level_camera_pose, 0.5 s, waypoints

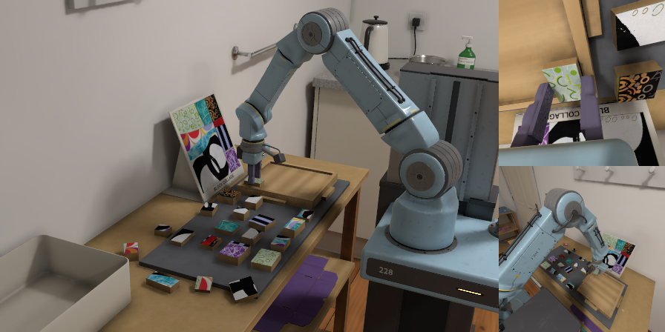R 27 695 1630, 0 100 0, -42 0 -91, 32. Camera 757, 1 37 93, 100 -3 0
R507674657500600500458500409032

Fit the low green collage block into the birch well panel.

R506676657500600500458500409026
